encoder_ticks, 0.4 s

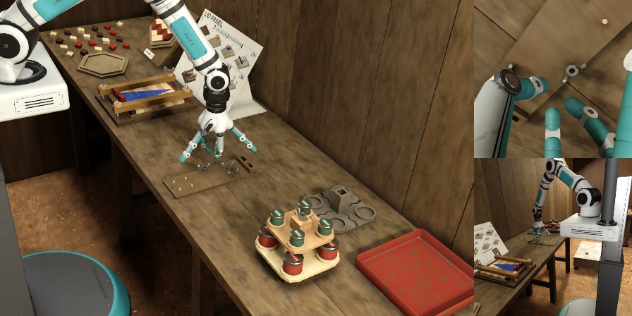R joints 24 47 100 0 33 -104, 556 -217 880, 0 0 -100, 16 99 0, 27, tips 0 -22 146, 111 -36 131, 13 17 147, -13 17 147, -113 -37 129. Torso joints 772. Base. Camera -96 -1494 1827, 41 72 -56, 88 -47 5
2317,2586,3181,2046,2424,864,27,0,-22,146,111,-36,131,13,17,147,-13,17,147,-113,-37,129,772,0,0,2048

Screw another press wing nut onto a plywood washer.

2317,2590,3218,2045,2382,862,27,0,-22,147,113,-37,129,12,18,146,-13,17,147,-113,-36,130,772,0,0,2048
